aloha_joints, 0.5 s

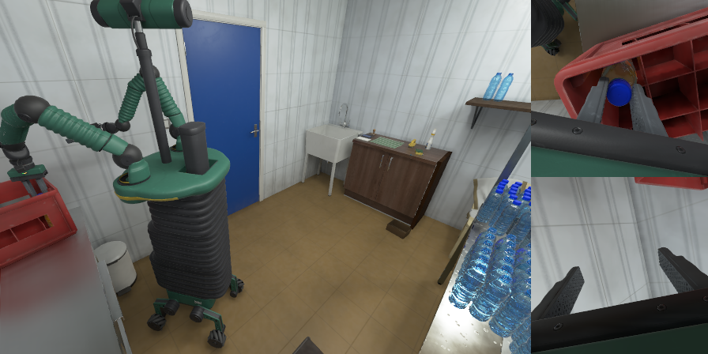R joints -15 12 13 139 12 -47 -8, 552 20 491, 91 33 -25, -34 94 0, 100. L joints 40 43 40 95 -33 54 -41, 523 295 298, 0 -1 -100, 79 61 0, 30. Torso joints 861. Base. Camera -692 921 891, 18 -86 -47, -98 -22 2
[0.703, 0.755, 0.696, 1.654, -0.569, 0.942, -0.709, 0.27, -0.255, 0.206, 0.235, 2.420, 0.203, -0.815, -0.147, 0.90, 0.861, 0.000, 0.000, 0.000]

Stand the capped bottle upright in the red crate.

[0.694, 0.769, 0.683, 1.662, -0.579, 0.918, -0.701, 0.01, -0.255, 0.206, 0.235, 2.420, 0.203, -0.815, -0.147, 0.90, 0.861, 0.000, 0.000, 0.000]
